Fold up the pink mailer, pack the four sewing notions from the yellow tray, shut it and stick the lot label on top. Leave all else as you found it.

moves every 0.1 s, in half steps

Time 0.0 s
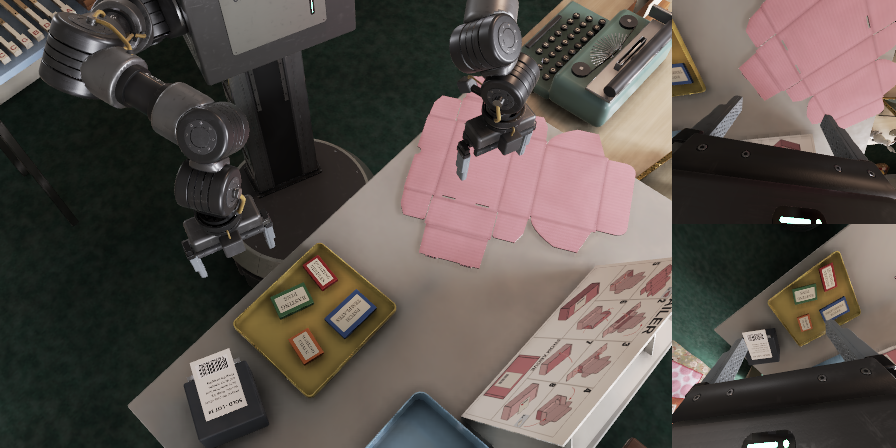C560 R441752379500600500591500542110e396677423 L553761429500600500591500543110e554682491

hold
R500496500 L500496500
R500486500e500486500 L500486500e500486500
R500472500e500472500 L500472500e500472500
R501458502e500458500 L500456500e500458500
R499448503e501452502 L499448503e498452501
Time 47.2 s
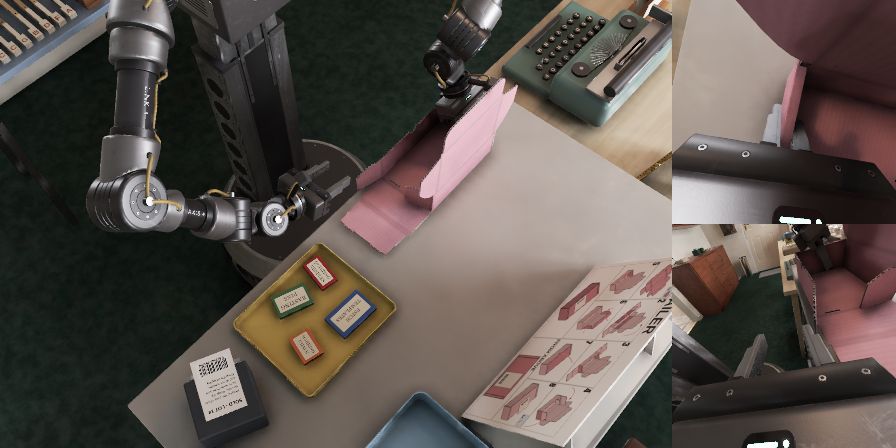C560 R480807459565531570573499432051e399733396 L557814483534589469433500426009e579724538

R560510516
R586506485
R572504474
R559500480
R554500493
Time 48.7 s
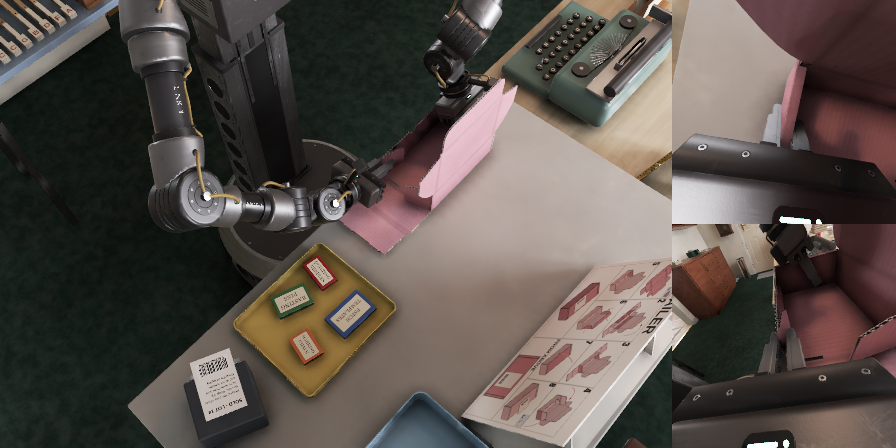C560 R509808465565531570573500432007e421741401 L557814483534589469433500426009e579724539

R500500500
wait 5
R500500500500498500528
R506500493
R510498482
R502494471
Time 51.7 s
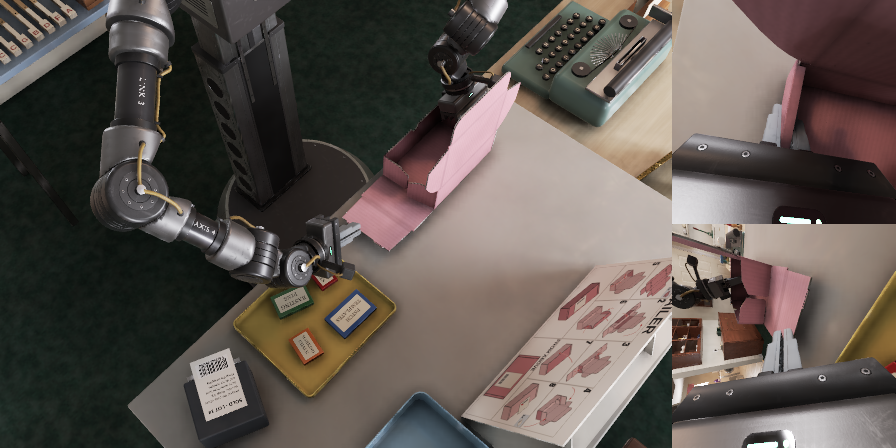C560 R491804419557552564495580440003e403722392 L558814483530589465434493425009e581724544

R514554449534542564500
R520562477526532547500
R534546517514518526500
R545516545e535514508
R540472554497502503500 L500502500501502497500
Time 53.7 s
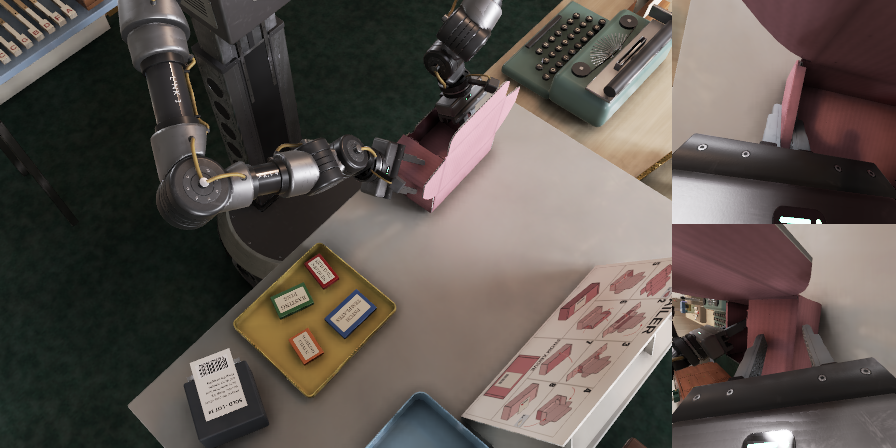C560 R523799447567572520467552421050e428727396 L557815483534589470433500425009e579724538

R518536496437540544500e690456558
R517538494438540542496
R515540489449534537500
R507544486460530532490
R499542483474520521500
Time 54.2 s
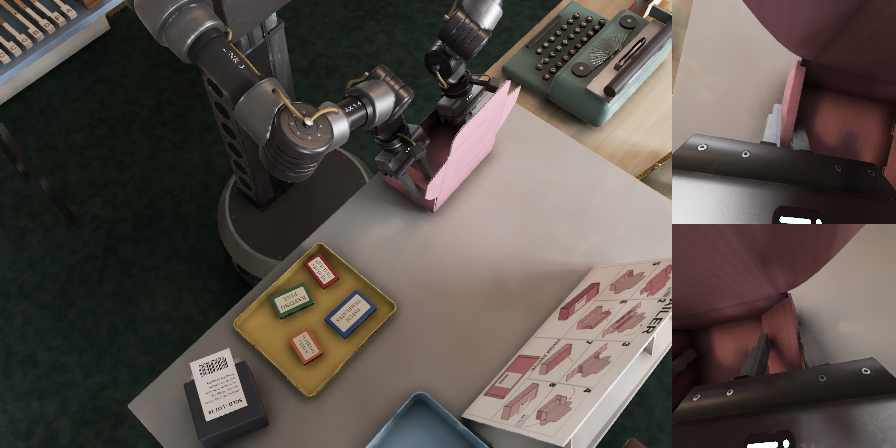C560 R526808446541586470436504423041e468722415 L558815484534589470434500425009e579724538

R493540485
R489528485
R487514486499500503460
R489500485
R489494485
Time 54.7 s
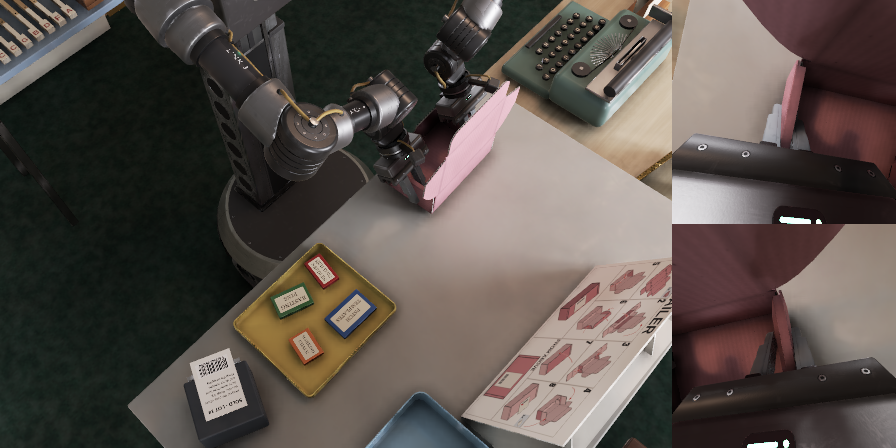C560 R524812444538587468434501425023e470724417 L557814483534589470433500425009e579724538

hold
R498500496
hold
hold
hold
R499500498500500500508
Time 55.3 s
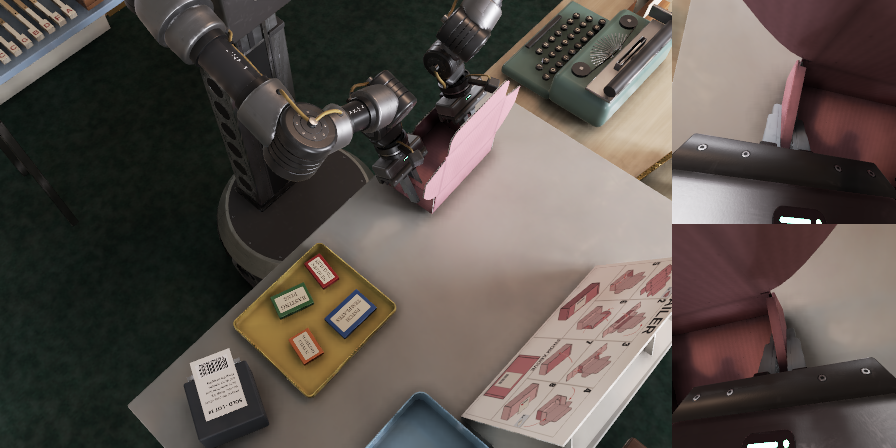C560 R524812443538587467434500425009e470724417 L557814483534589470434500425009e579724538

hold
hold
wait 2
R499500498500500500508
R499508498
R499516498
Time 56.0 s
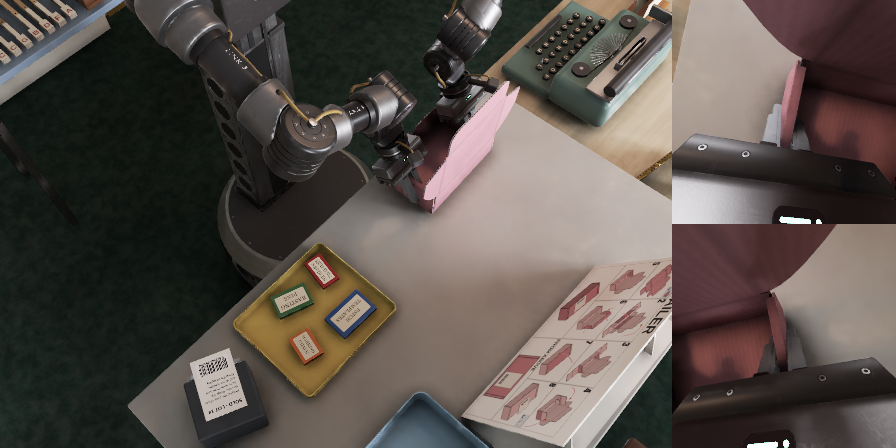C560 R524812443538587467434500425009e469724417 L557815483534589470434500425009e579724538

R499524498
R499530498
R499530498500500500508
R498532496
hold
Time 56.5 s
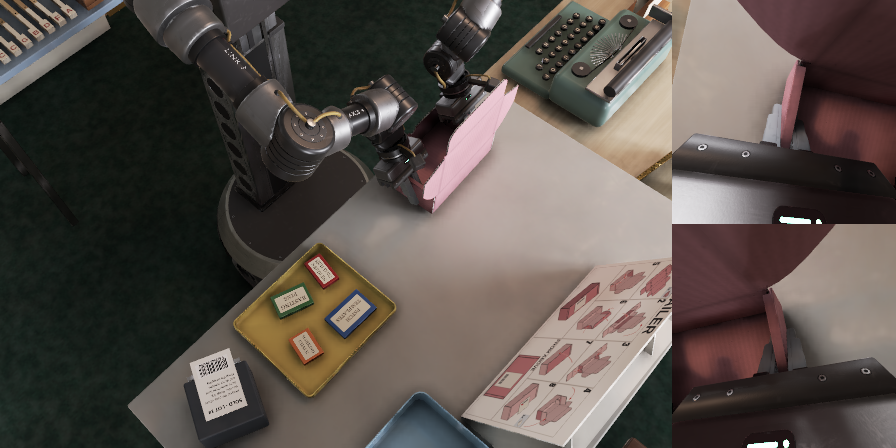C560 R523814443535588469434500425010e469725417 L557815483534589470434500425009e579724538

R500526496
hold
hold
R502510495492500493510 L502500499499502498500
R502498495492500493522 L503500501500500500500
R502496495
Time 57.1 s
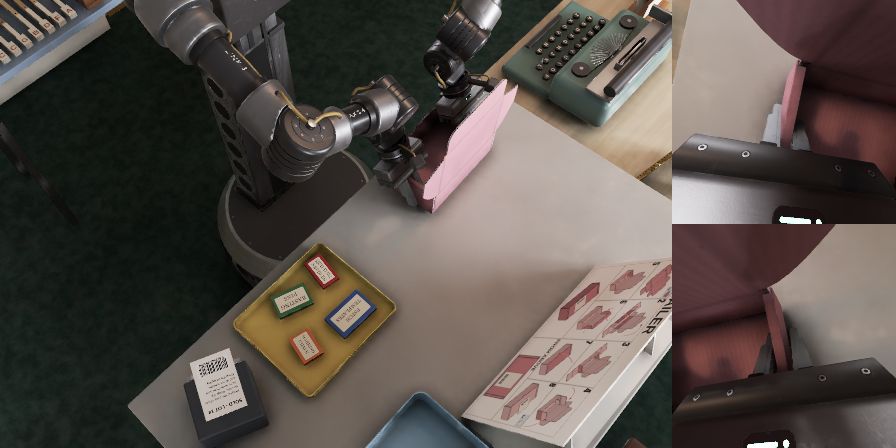C560 R523814443535588469434500425025e469725417 L557815483534589470434500425009e579724538

hold
hold
R498498501
R490476507
R484450514503498497500e508458490
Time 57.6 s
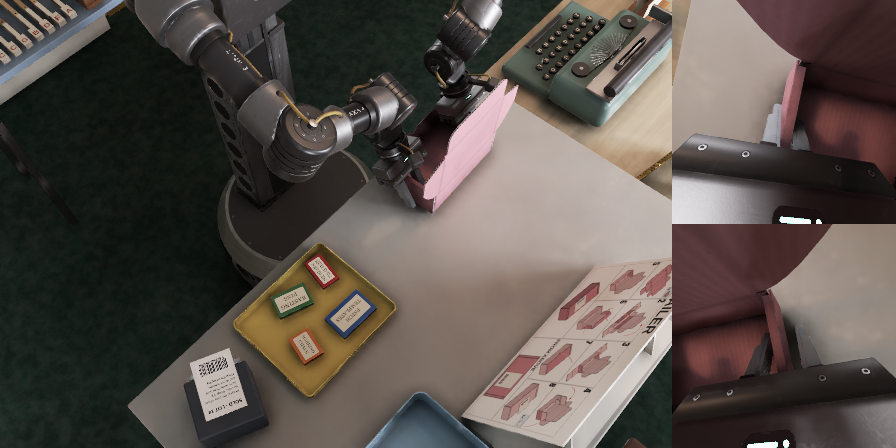C560 R523812443537587467434499425032e469725417 L557815484534589470434500425009e579724538

R482438515518490492500e469446452
R482442513534484489500e418456417 L497500497
R482446508547480487500e374478404 L485500481
R478442501546478485500 L469500461
R449438479531482490500 L454500444
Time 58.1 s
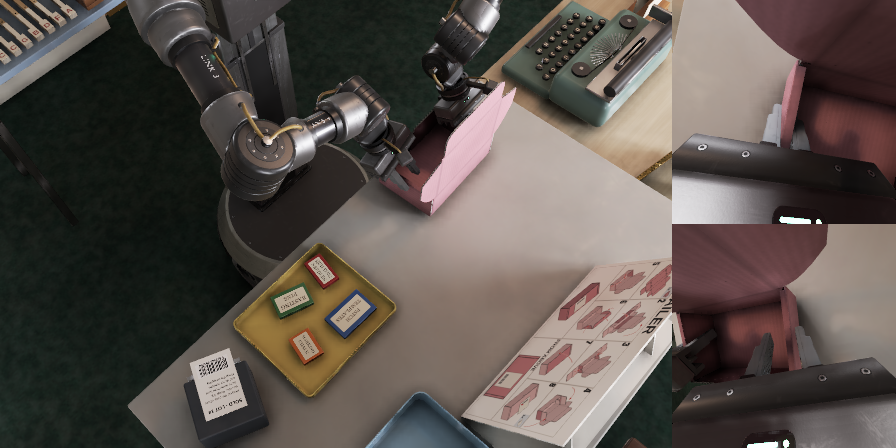C560 R518798446546588495444525421032e451716401 L555815480534589470434500425009e577724534

R416438457510482498500 L446500435
R397452433491464513500 L440500431
R395476416478440523500 L443500434500502500500
R408496395473422528500e420442475 L453500445
R428510381479416525540e430454481 L468500460500502500511
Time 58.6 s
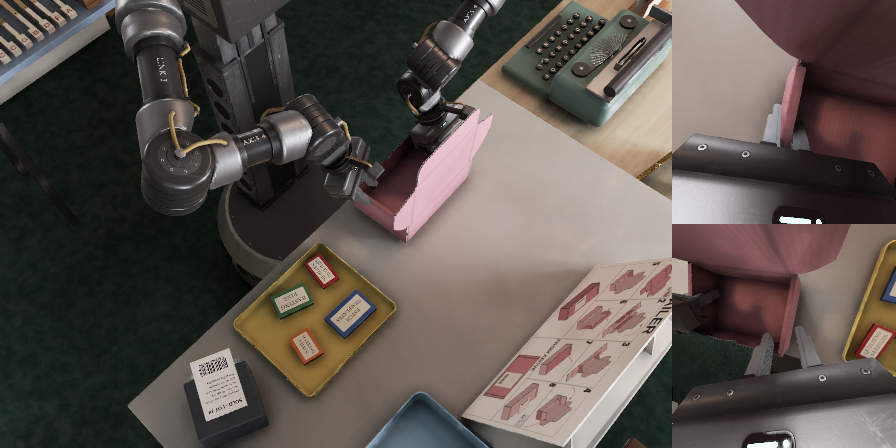C560 R496789429536593505475514404032e425704390 L542815465533590470434500425009e564727518

R453516370484410518540e447466489 L485498481
R473522365490410511540 L497498493498500501523
R485524362492408502540
R488528363495410494500 L503500501
R487532365497422488500
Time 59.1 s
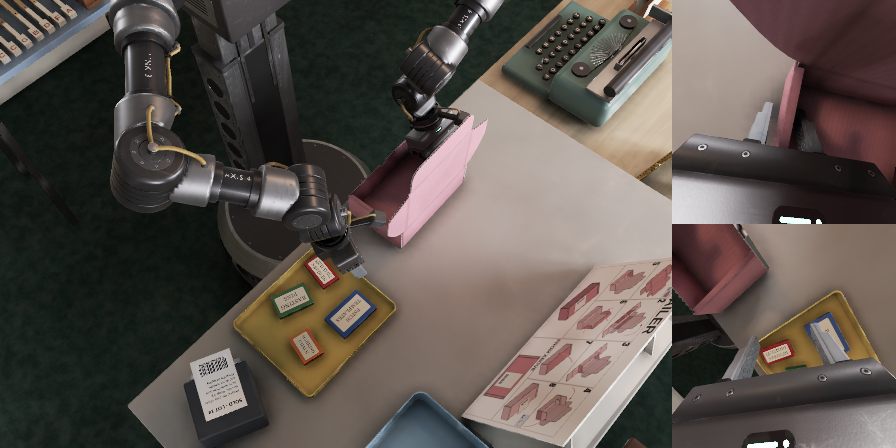C560 R488794399521596516542506409072e419699389 L540814462533589470433499425032e562727516

R486538374496442486500
R490532416498468490500
R496524462 L499496503e498490492
L492472510e499460478
L483446516498502501500e504434474
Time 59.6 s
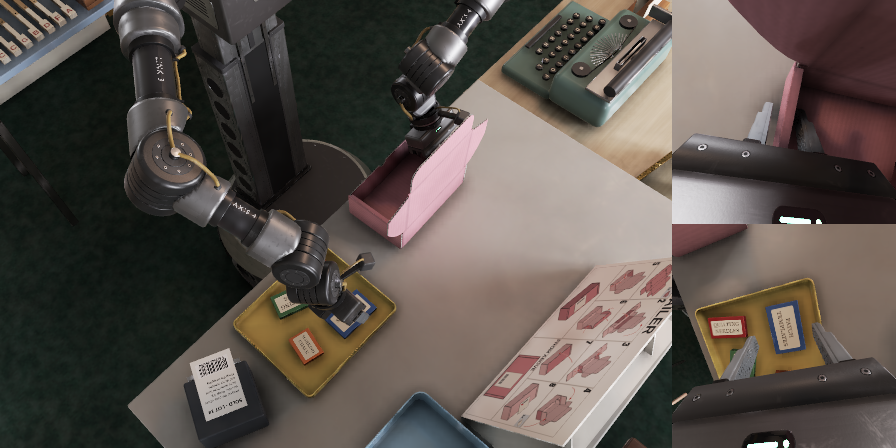C560 R486801378522595523571501429076e423702389 L540814462533589470433499425032e562724514

L485436516491508515500e540436519
L488442512482514528500
L496448511475518538500
L499446512473516543508
L507448521476488553500
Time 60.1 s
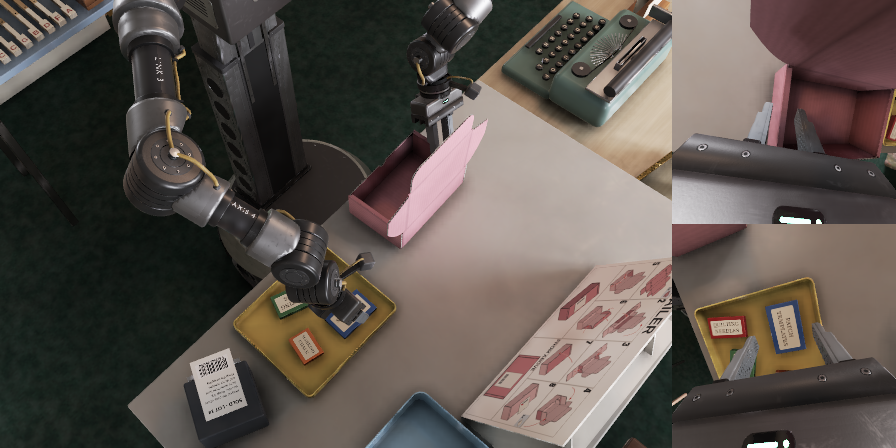C560 R486801378522595522570500429076e423702389 L537800465513589457429478433032e578715531

L511450530482456566500
L516456535490436575500
L522460538496432579500
L529466539501434579500e521508618
L534468540505436579500e516500612
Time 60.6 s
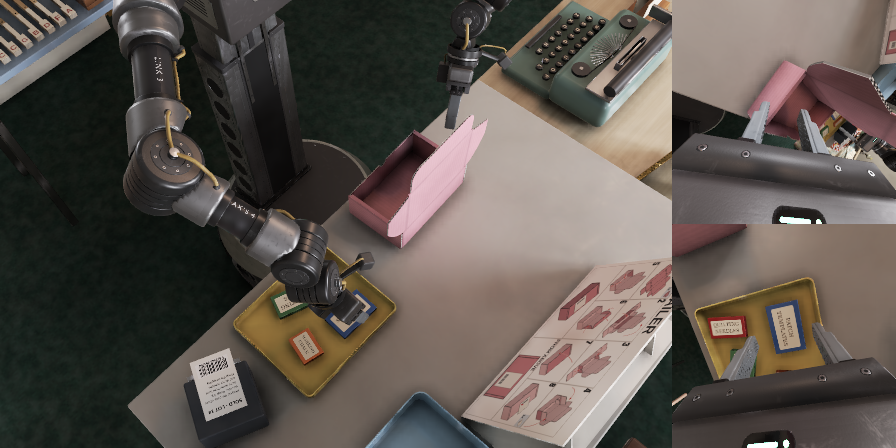C560 R486801378522595522570500429076e423702389 L541788474482582445494443418040e588717563

L534472540510440579500
L535474539515442581500
L537476538520444583500
L536476536522450578500
L528484527516468550500
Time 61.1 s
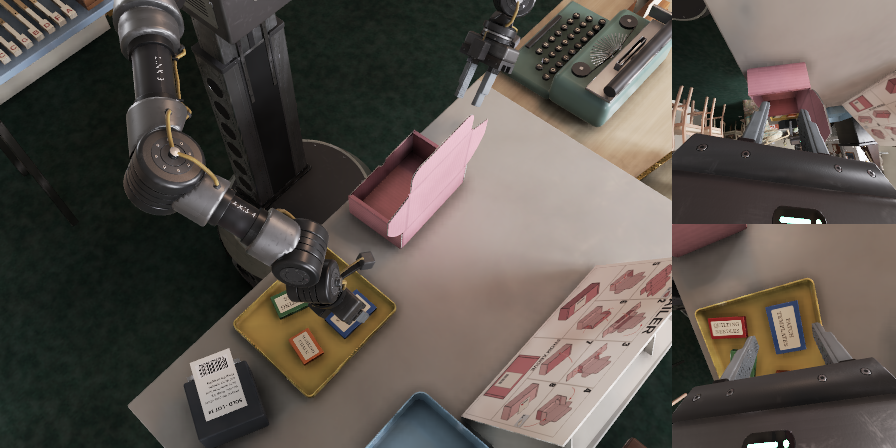C560 R486801378522595522570500429076e423702389 L550781484458569441564476427040e589718584

L516490517507488521500
hold
L500498500500500500500
hold
hold
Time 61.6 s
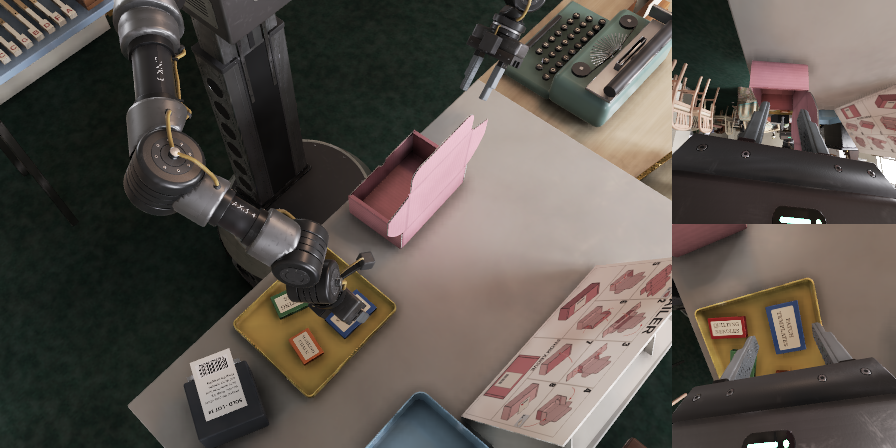C560 R486801378522595522570500429076e423702389 L552780485455567441570485430040e589717587

hold
hold
L498500501
L496500502
hold
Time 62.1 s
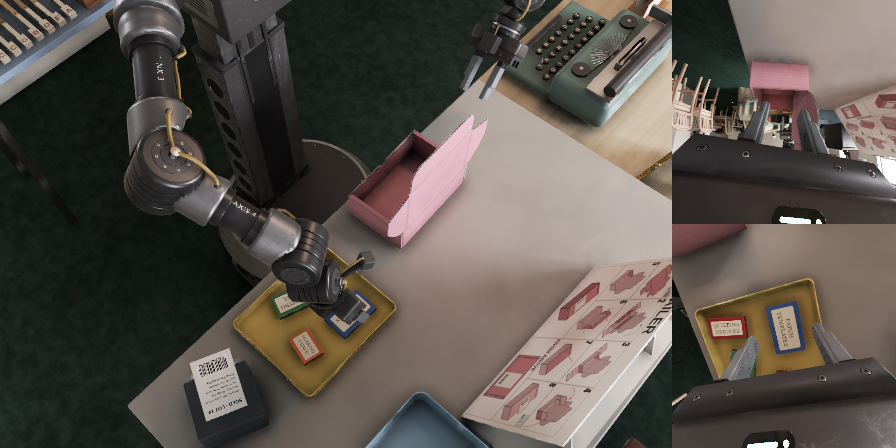C560 R486801378522595522570500429076e423702389 L552780486455567441570485430040e589717587

hold
hold
R503542501
R503580503
R502582504
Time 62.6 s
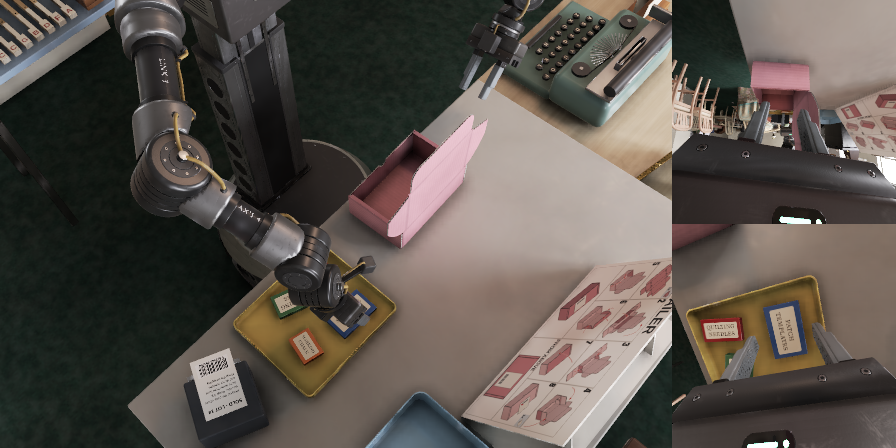C560 R486806379522595522570500429076e426707390 L552780486455567441570485430040e589717588

R503550501
R500520500497502499500
hold
hold
hold
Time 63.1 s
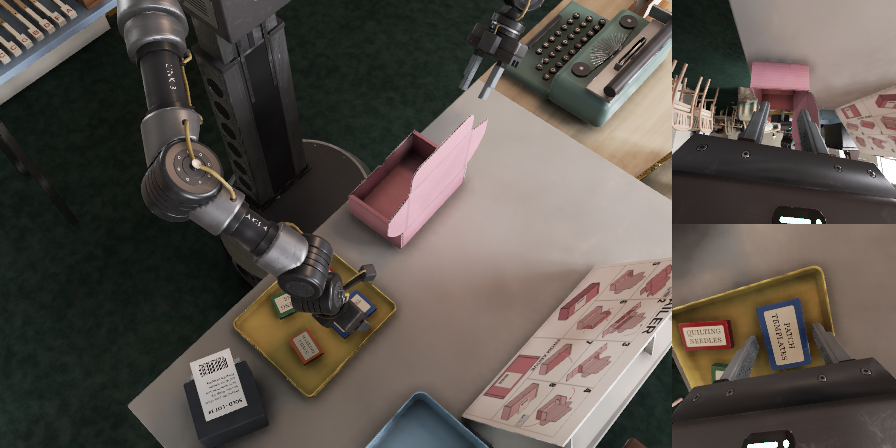C560 R486815379522595521570500428076e427711391 L552780486455567441570485430040e589717588

hold
R499500498500500500471
R500500500
hold
hold
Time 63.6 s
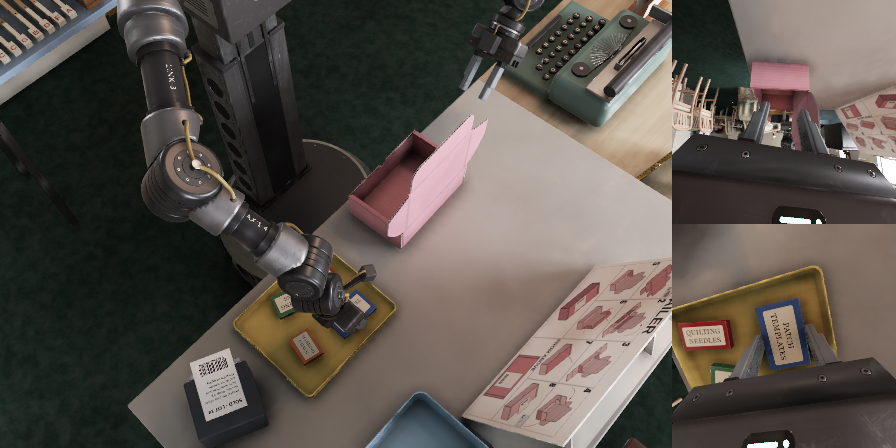C560 R487815379522595521570500428058e427711391 L552780486455567441570485430040e589717588

hold
hold
R500482500
R500450500
R499438498
R498460501
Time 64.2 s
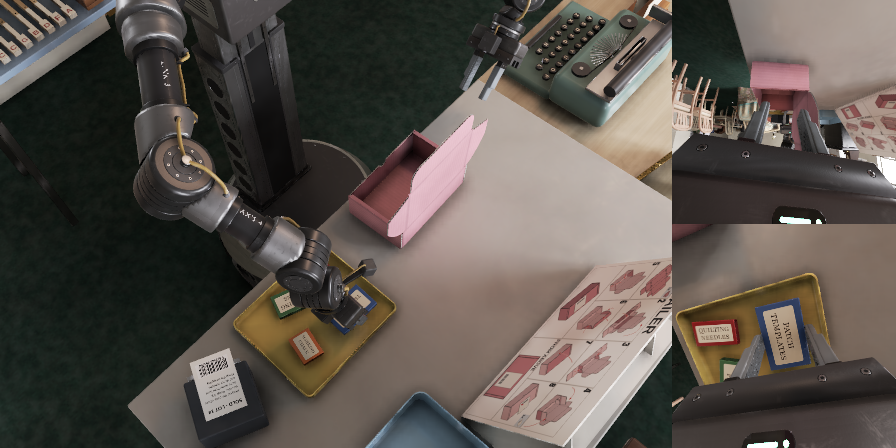C560 R487808379522595521570499428057e425706390 L552780486455567441570485430040e589717588

hold
R500500500
hold
hold
hold
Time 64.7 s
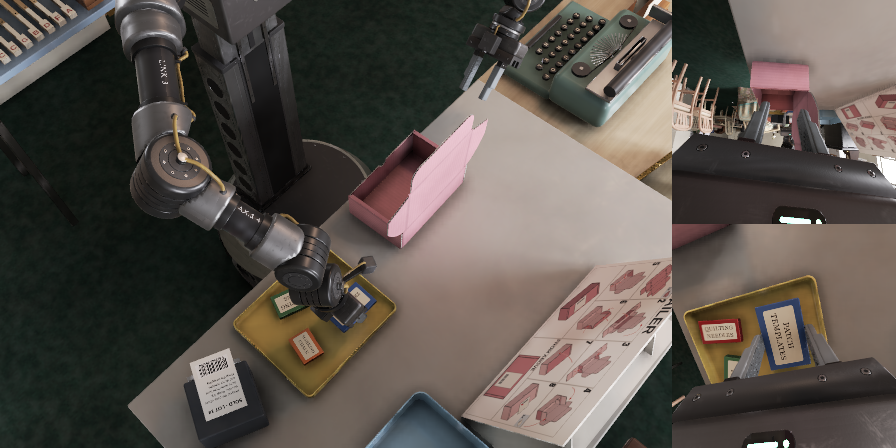C560 R487806379522595521570500428057e424706390 L552780486455567441570485430040e589717588

R483460530501498502500
R465424562e436440485
R448416592499498503500
R440440613500496504500
R468460627500494504500
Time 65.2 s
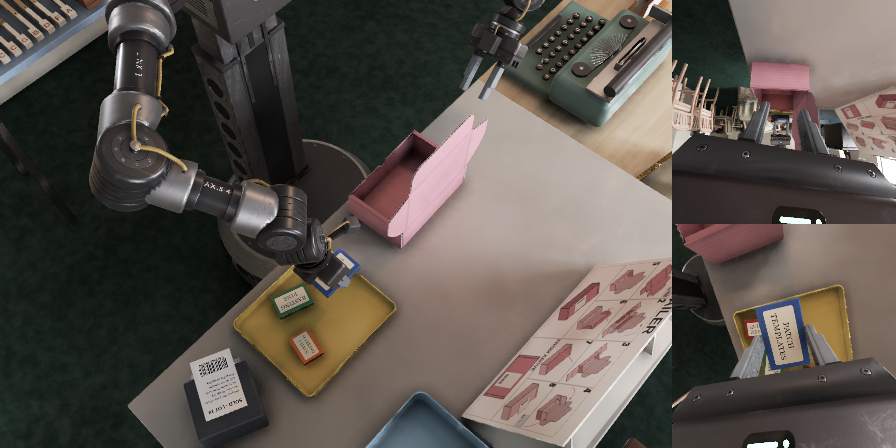C560 R478793395520596521571500429057e410696388 L552780486455567441570485430040e589717588

R509470630500494504500
R557482624501494502500
R586490617502494499500
R599494611503494497500e615504516
R601494610
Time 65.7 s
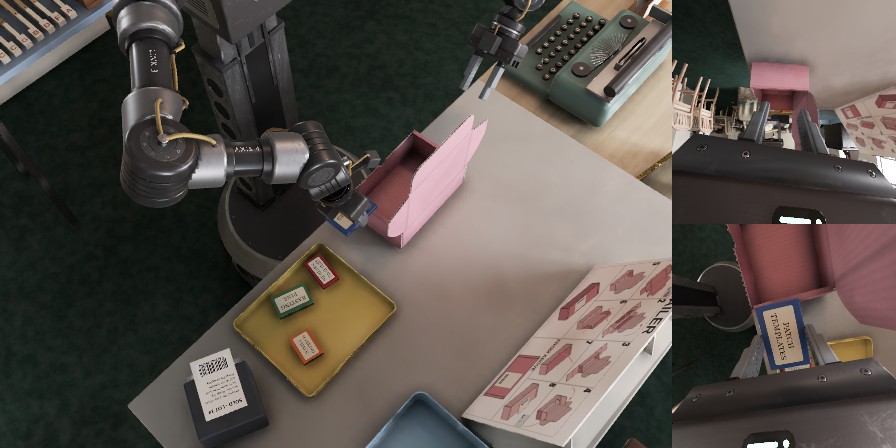C560 R491789424518596522574501433057e426695390 L552780486455567441570485430040e589717588

R599494606502498495500
R597502605
R586534588
R573572568
R545612536
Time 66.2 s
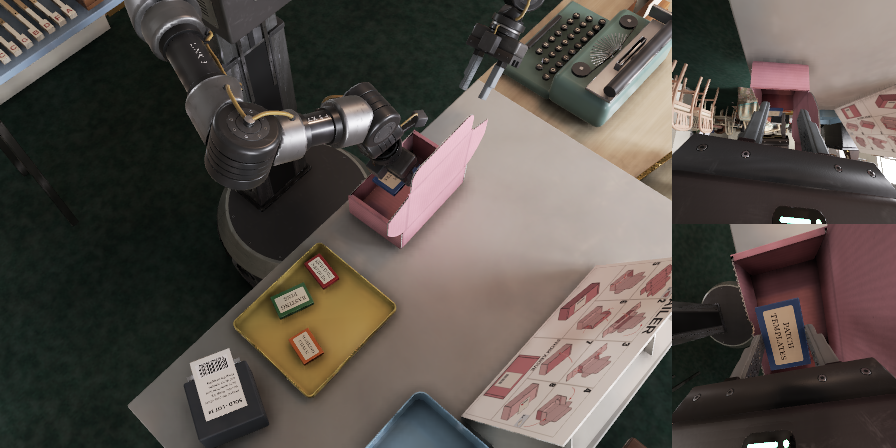C560 R514794447520595523575500434057e453703400 L552780486455567441570485430040e589717587

R522626510
R504604494
R498562492e502534510
R498526495e502510504
R499508498500500500515e500500500
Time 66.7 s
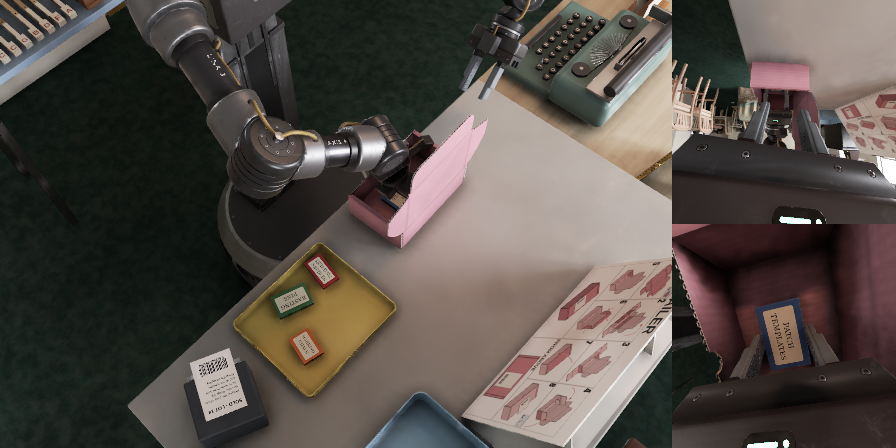C560 R516815448520595523575500434057e457716405 L552780486455567441570485430040e589717588

R500500500500500500500e497502499
hold
hold
hold
hold
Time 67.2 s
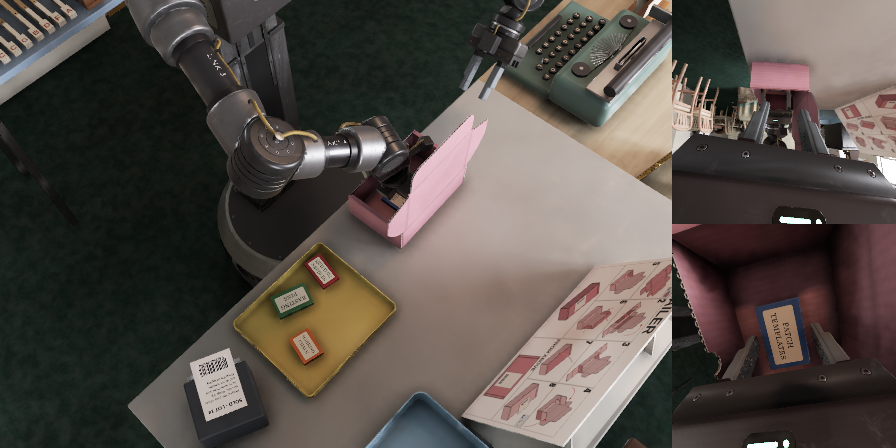C560 R516815448520595523575500434072e457717405 L552780486455567441570485430040e589717588

hold
R497446503
R493392503
R482360490498506501500
R462378475499512503500
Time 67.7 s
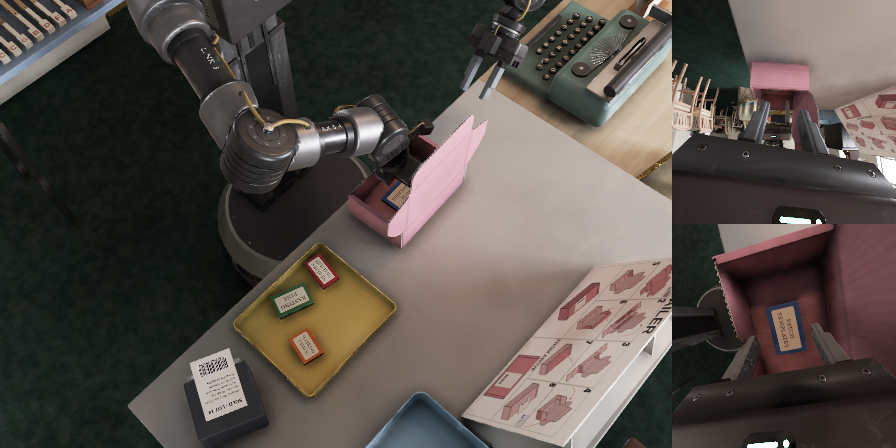C560 R515799448521595522574500433072e455706401 L552780486455567441570485430040e589717588

R439418444499516503500
R417466415499518503500
R403498395499518503500e382484453
R401508389501518502500e374490461 Le501496497
R403508393501518502500
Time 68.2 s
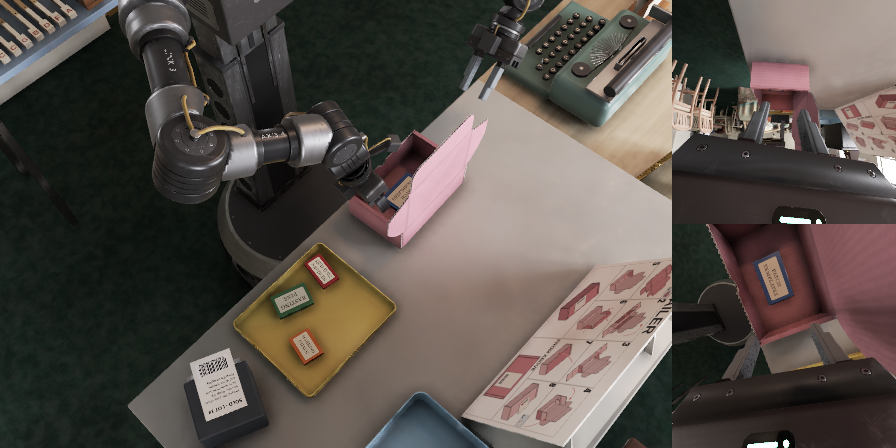C560 R496789428522596518563500423072e430697391 L552780486455567441570485430040e589718588

R404508396501520502492
R404510396500520500500
R405508394499520498500
R405508394501518497500
R404514396501518497500e396498508
